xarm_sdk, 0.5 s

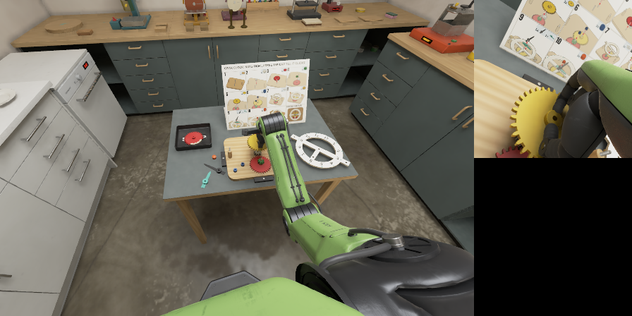R 606 -255 99, 3 -1 -100, 95 -30 3, 8, tips 18 30 107, 18 62 108, 6 46 63, -10 43 56. Base. Camera 122 -21 669, 59 -17 -79, -27 -96 0
arm.set_servo_cartesian([605.8, -254.9, 99.2, 178.3, 0.0, 72.5])
arm.set_gripper_position(74)
arm.move_thumb(17.7, 30.3, 106.6)
arm.move_index(17.8, 62.0, 108.3)
arm.move_middle(6.1, 45.5, 62.5)
arm.move_ring(-9.8, 42.7, 55.7)
base.move(0.0, 0.0, 0.0)

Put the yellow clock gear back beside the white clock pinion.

arm.set_servo_cartesian([605.9, -254.3, 77.1, 178.3, -0.5, 72.1])
arm.set_gripper_position(0)
arm.move_thumb(17.2, 36.3, 103.6)
arm.move_index(19.2, 52.5, 103.9)
arm.move_middle(6.1, 45.6, 62.6)
arm.move_ring(-9.8, 42.8, 55.7)
